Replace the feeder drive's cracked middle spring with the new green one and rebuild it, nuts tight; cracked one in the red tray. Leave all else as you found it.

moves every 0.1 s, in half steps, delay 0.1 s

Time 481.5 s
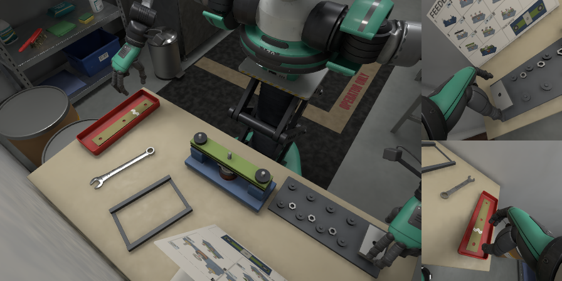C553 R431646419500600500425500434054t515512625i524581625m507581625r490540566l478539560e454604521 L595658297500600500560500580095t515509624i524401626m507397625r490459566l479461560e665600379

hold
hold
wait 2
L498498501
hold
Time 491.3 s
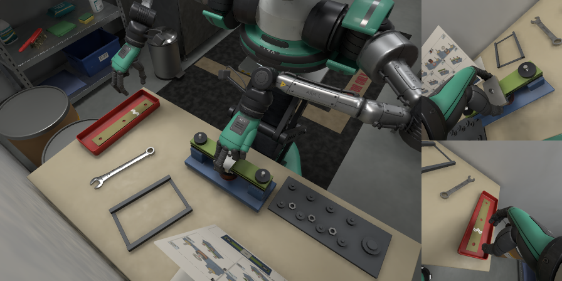C553 R431646419500600500425500434054t515512625i524581625m507581625r490540566l478539560e454604521 L509646349500600500562500579076t515496625i524403627m506406625r490457556l478459551e603596332

hold
Lt500493500i500501500m500506500
Lt500501500i500499500m500501500
Lm500499500
L503494501t500501500i500498499m500498500
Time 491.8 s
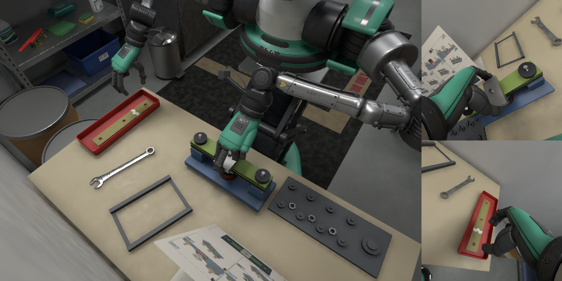C553 R431646419500600500425500434054t515512625i524581625m507581625r490540566l478539560e454604521 L509646348500600500562500579079t515498625i523403627m506406625r490457556l478459551e603596332

L504472500t500501500m500497500
L508448494500502500500t500502501m500497500
L534448473t500509500i500495499m500493500r500500503l500500502
L563464450t500509499i500492498r500501504l500501503
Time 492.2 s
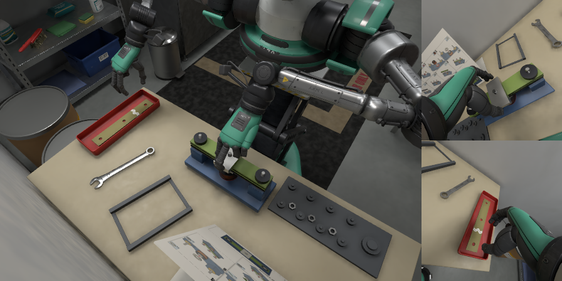C553 R431646419500600500425500434054t515512625i524581625m507581625r490540566l478539560e454604521 L511639348500600500562500578082t515500625i523405627m506402625r490457556l478459551e607593333

L582480435500498500500i500491498r500502507l501502506e609502526
L587488432t500504499i500494498e607506535
L587492432r500500504l500500503e603506544
L585492431i501498500r500500502l500500502
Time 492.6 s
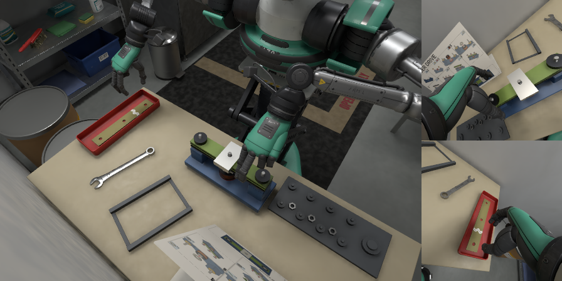C553 R431646419500600500425500434054t515512625i524581625m507581625r490540566l478539560e454604521 L528635334500600500562500579096t515509624i523397625m506397625r490459563l479461557e630595340

L582492435i501500500r500500502l500500502
L577496439500498500500
L562494449r500500502
L546496463
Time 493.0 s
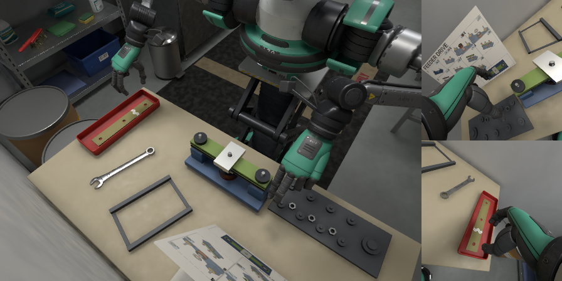C553 R431646419500600500425500434054t515512625i524581625m507581625r490540566l478539560e454604521 L544634321500600500561500579096t515510624i524397625m506397625r490459565l479460559e645597350

L525498482
L508498494l500501501
hold
hold
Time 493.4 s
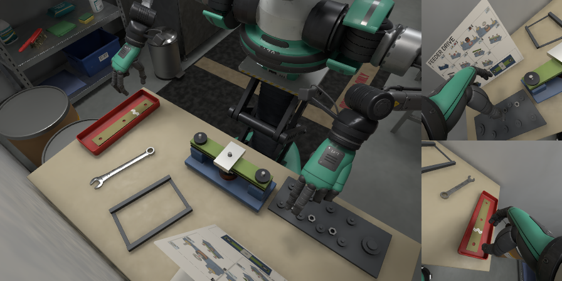C553 R431646419500600500425500434054t515512625i524581625m507581625r490540566l478539560e454604521 L549633317500600500561500579096t515510624i524397625m506397625r490459566l478461560e647597352

L500500500i500499500
Li498499500m500506500
Lt500501500i496499500m498529494
Lt500502499i493498499m499551474
Li493498499m500548458
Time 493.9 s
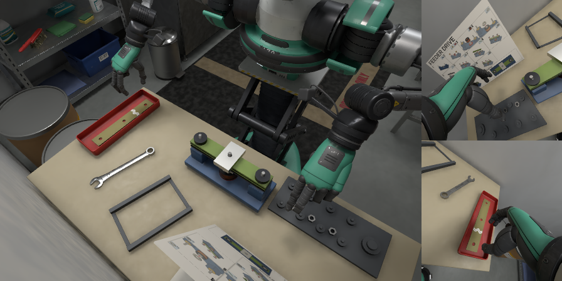C553 R431646419500600500425500434054t515512625i524581625m507581625r490540566l478539560e454604521 L549633317500600500561500579084t515511623i520397625m506427618r490459566l478461560e647597352

Li497498499m500529459
Li498498499m500511474
Lt500501500i499498499m501503493
Lm500501495
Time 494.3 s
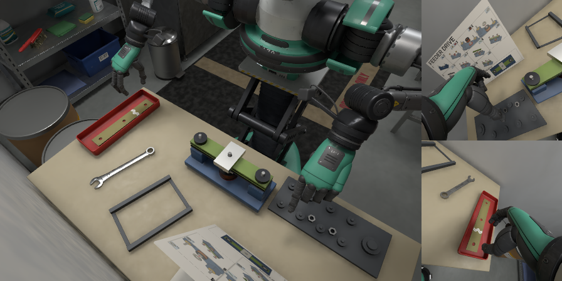C553 R431646419500600500425500434054t515512625i524581625m507581625r490540566l478539560e454604521 L549633317500600500561500579070t515511623i517396625m506456577r490459566l478461560e647597352

Li499498499
Lt500495501i499501500m500500497
L508514498500498500500t500488502i499506501
L518536496500496500500t500487501i500511500
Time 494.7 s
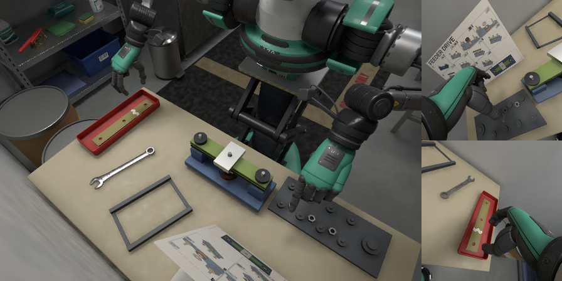C553 R431646419500600500425500434054t515512625i524581625m507581625r490540566l478539560e454604521 L549633317500600500561500579067t515510624i515399625m506456574r490459566l478461560e647597352

L526552494500494500500t500489499
L527554492500492500500t500490493i500505498
L528554493499492498500t500489487i500506491
L528554493499494498500t500489484i500511483
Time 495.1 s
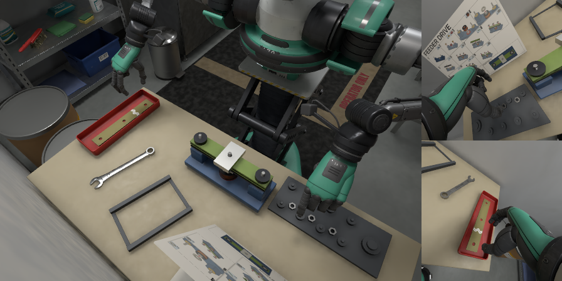C553 R431646419500600500425500434054t515512625i524581625m507581625r490540566l478539560e454604521 L554644316500600500557500582045t515494621i515410625m506456574r490459566l478461560e651599356

L528554493500494500500t501490488i501511484
L527554492500492500500t501488493i501510490
L525556492500492500500t501490497i501510497
L523556493500494500500t500498499i500503499r500500499l501500499
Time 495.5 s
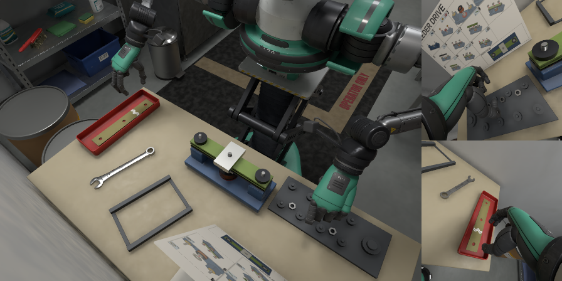C553 R431646419500600500425500434054t515512625i524581625m507581625r490540566l478539560e454604521 L560657314501600500553500585021t517478606i516427608m506456574r490459566l478461560e654600360

L518554496t500504500i500501500r500501500l501500500
L509552500t500501500i500503500
L503536501t500498500
hold
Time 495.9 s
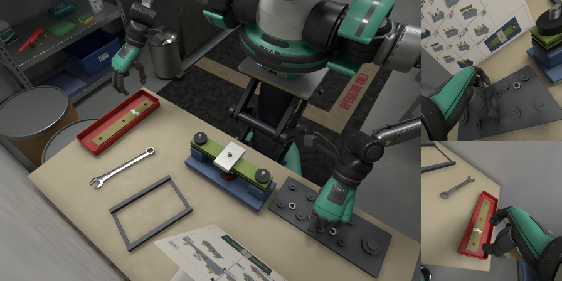C553 R431646419500600500425500434054t515512625i524581625m507581625r490540566l478539560e454604521 L563667314500600500551500586020t517478606i517431608m506456574r490460566l479461560e655600360

Li500501500
Lt501496499i501504498m500500499r500499499l500499499
Lt501498500i500501500m501500500l500499500
Li500502500m500500499r500500499
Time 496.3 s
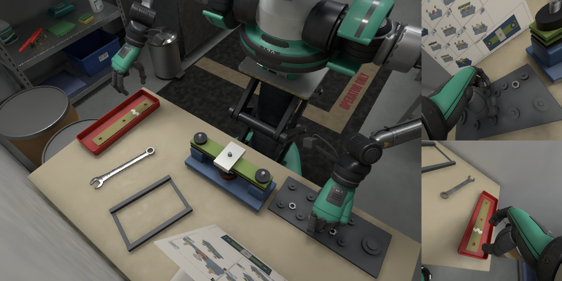C553 R431646419500600500425500434054t515512625i524581625m507581625r490540566l478539560e454604521 L563667314500600500551500586015t517475606i517433607m506457574r490460566l479461559e655600360

L500500500i500498501m500500501r500500501
L500510500
L500522500500502500500
L500528500
L500526500
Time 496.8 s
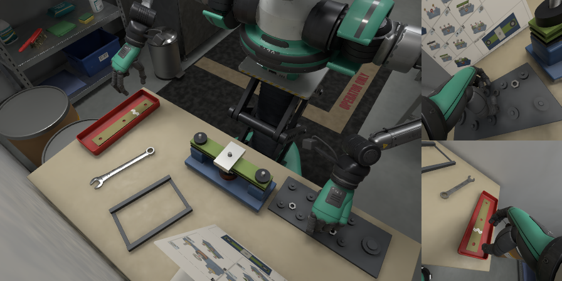C553 R431646419500600500425500434054t515512625i524581625m507581625r490540566l478539560e454604521 L563670313501600500552500585016t517475606i518432608m506457575r490460566l479460560e654601360

L499518503
hold
hold
hold
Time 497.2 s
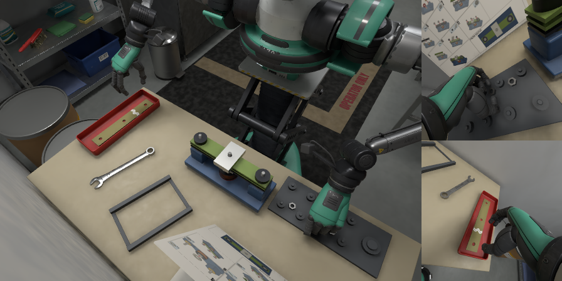C553 R431646419500600500425500434054t515512625i524581625m507581625r490540566l478539560e454604521 L562673314500600500552500585016t517475606i518432608m506457575r490460566l479460560e654601359

Lt500499500i500501500
Lt500495500i500505500
hold
Li500505500
Lt500498500i500505500
Li501505500
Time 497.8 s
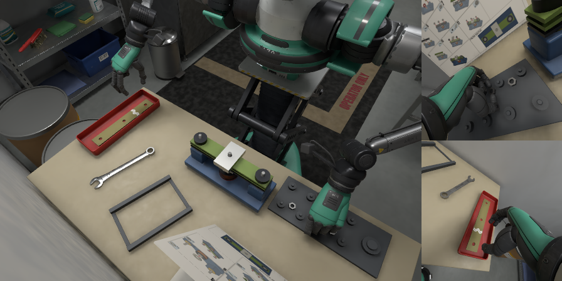C553 R431646419500600500425500434054t515512625i524581625m507581625r490540566l478539560e454604521 L562673314500600500552500585009t517470606i518436608m506457575r490460566l479460560e654601359

Lt500498500i501505500
Lt500499500i500501500
Lt500498498i500503498m500500499r500500499l500500499
Lt501494497i501506496m500500497r500500497l500500497
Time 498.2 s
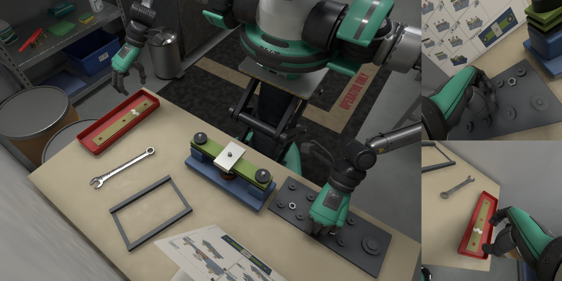C553 R431646419500600500425500434054t515512625i524581625m507581625r490540566l478539560e454604521 L562673314500600500552500585006t517469607i518440608m506457575r490460566l479460560e654601359

Lt501492496i502508495
L498486501m500500497r500500497
L496468502500498500500t501491496i502510495m500500497r500500497l501500498
L488452508500488500500m500500497l501499498
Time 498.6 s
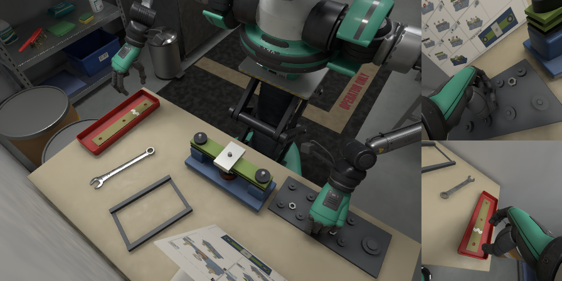C553 R431646419500600500425500434054t515512625i524581625m507581625r490540566l478539560e454604521 L562672314500600500552500585004t518468606i519440608m506456571r490460563l479460557e654601359

L477446517500476500500m500500497r500500497l501499498
L466438523500470500500t500492496m500500497r500500497l500500498
L463432524500466500500
L462430527500462500500m500500497r500499497l500500498
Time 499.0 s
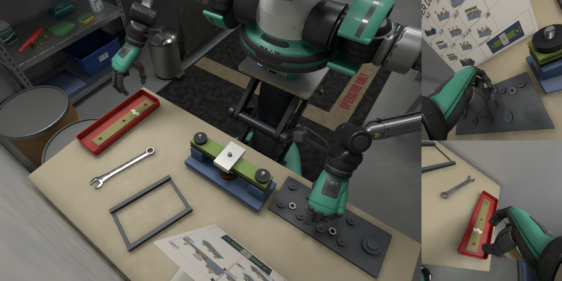C553 R431646419500600500425500434054t515512625i524581625m507581625r490540566l478539560e454604521 L557660317500600500537500593004t518467606i519440608m506456567r490460560l479460554e649601354

L460428528499462498500e435486442
L460428528499462498500m500500497l500499498
L461428525499462498500m500499498r499499498
L458434529502462499500
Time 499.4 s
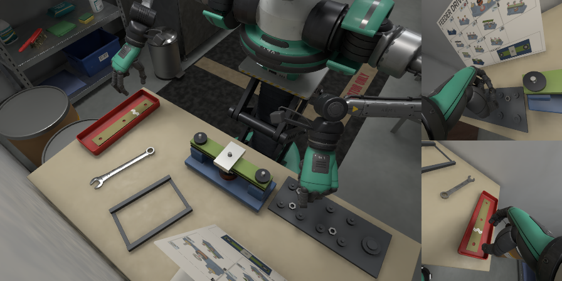C553 R431646419500600500425500434054t515512625i524581625m507581625r490540566l478539560e454604521 L549645323500600499510501600004t518467606i519440608m506456564r491459557l479459552e636597343

L453442531502462499500
L445460537502462499500e396464458
L437482545502464499500e383456469
L432494548499462498500e381448479
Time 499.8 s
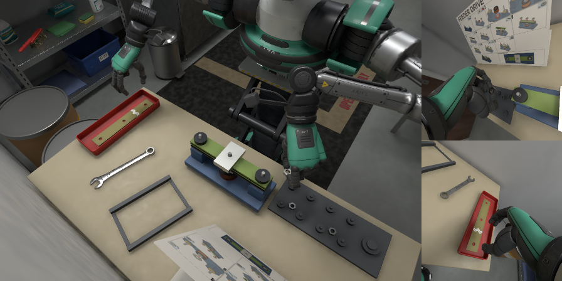C553 R431646419500600500425500434054t515512625i524581625m507581625r490540566l478539560e454604521 L539635330500600500482500598005t518467606i519440608m506455563r490458556l478459551e614590334

L430500549499462498500e375446493
L430500549500462500500e380452504
L431500550500462500500e386460512
L434502547500464500500e397458525
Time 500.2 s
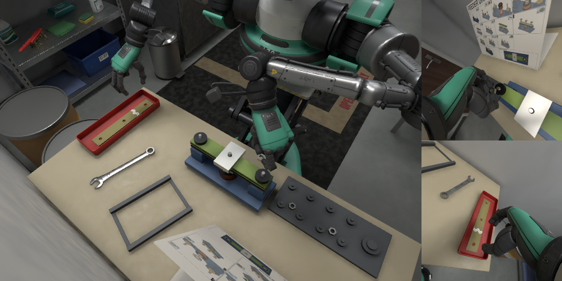C553 R431646419500600500425500434054t515512625i524581625m507581625r490540566l478539560e454604521 L526635339501600500459500591005t518467606i519440608m506455563r490458556l478459551e595582334

L437504545501466502500e404454535
L457522531501476502500e434466529
L480534514e467480518
L496532502e488492508
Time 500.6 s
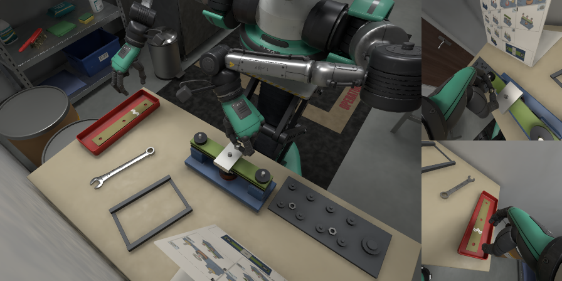C553 R431646419500600500425500434054t515512625i524581625m507581625r490540566l478539560e454603521 L513637348501600500439500579005t518467606i519440608m506455563r490458556l478459551e574573340

L502516499500500500500
hold
hold
hold
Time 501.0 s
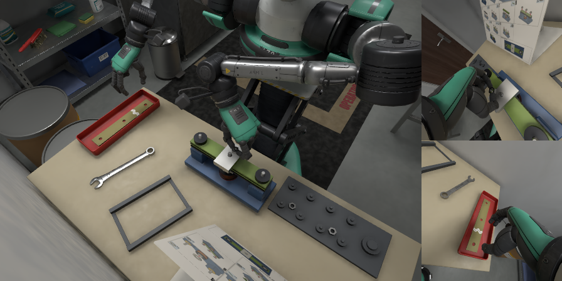C553 R431646419500600500425500434054t515512625i524581625m507581625r490540566l478539560e454604521 L513641348500600500438500579005t518467606i519440608m506455563r490458556l478459551e574573341

hold
L500500500
L496502500
L492502502e493486508
L492502502e492482511
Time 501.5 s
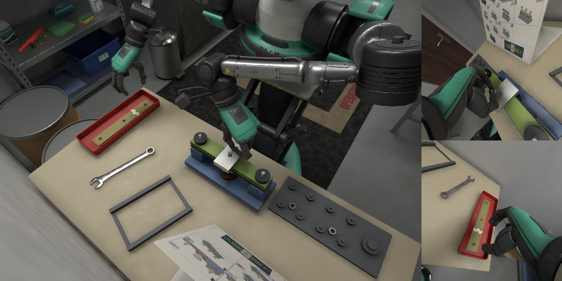C553 R431646419500600500425500434054t515512625i524581625m507581625r490540566l478539560e454604521 L513641349501600500439500579005t518467606i519440608m506455563r490458556l478459551e573572341

L492502502e494482510
L492504502e489490510
L492502502e494484510
L494506501e492486511
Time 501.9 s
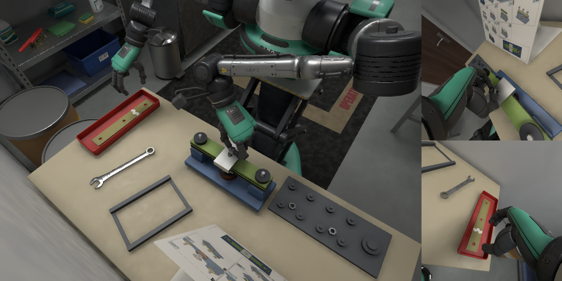C553 R431646419500600500425500434054t515512625i524581625m507581625r490540566l478539560e454604521 L511642349501600500438500579005t518467606i519440608m506455563r490458556l478459551e571569344

L494502501e494486510
L498506501e494488510
Le497488508
L500502500e497488508
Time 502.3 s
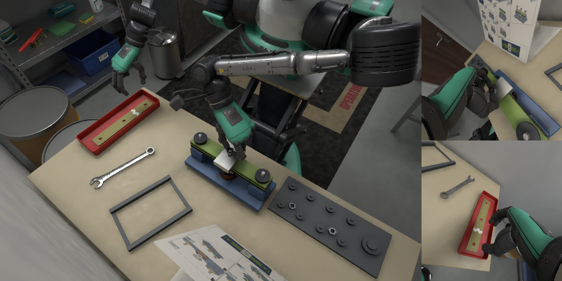C553 R431646419500600500425500434054t515512625i524581625m507581625r490540566l478539560e454604521 L510643349501600500439500579005t518467606i519440608m506455563r490458556l478459551e569567345

L500502500e499488507
L500502500e500492504
L500502500
L500502500
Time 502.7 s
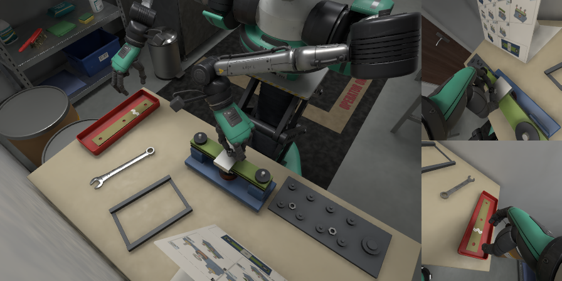C553 R431646419500600500425500434054t515512625i524581625m507581625r490540566l478539560e454604521 L510643349500600500439500579005t518467606i519440608m506455563r490458556l478459551e569565347

hold
L502502499
hold
L500504500
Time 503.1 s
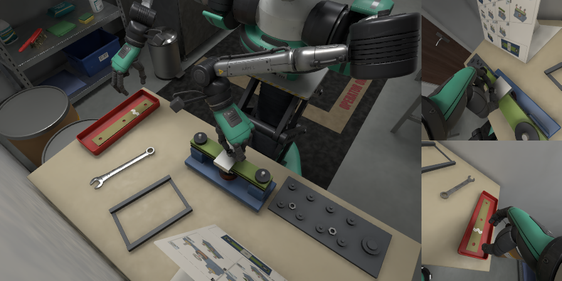C553 R431646419500600500425500434054t515512625i524581625m507581625r490540566l478539560e454604521 L510644349501600500439500579005t518467606i519440608m506455563r490458556l478459551e569565347

hold
L500502500
L501502502
hold
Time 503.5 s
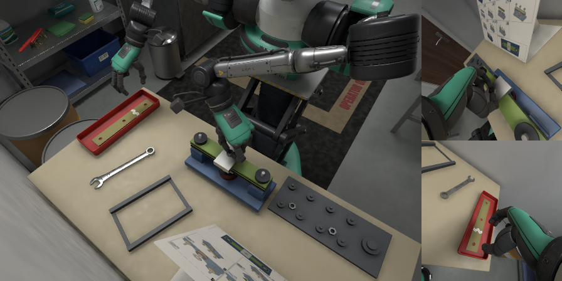C553 R431646419500600500425500434054t515512625i524581625m507581625r490540566l478539560e454604521 L510645349501600500439500579005t518467606i519440608m506455563r490458556l478459551e568566346

L500502500t501492496i501511494m500499499r500499500l500499499
L500500500
hold
hold
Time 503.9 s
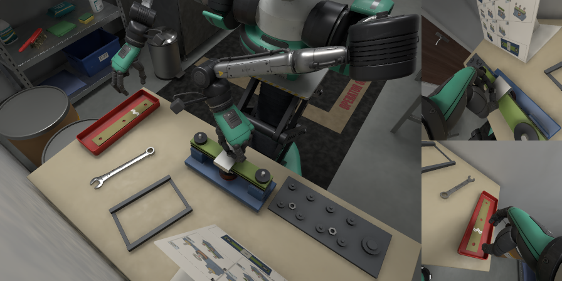C553 R431646419500600500425500434054t515512625i524581625m507581625r490540566l478539560e454604521 L510645349500600500439500579005t518467606i518440608m506455563r490458556l478458551e568566346

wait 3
L502500499501542502500t502491496i503512493
L501500497501584502500t502488494i503514491
L500500496500606500500i503515491e574484483
L498500496500608500500t501487494i501516491
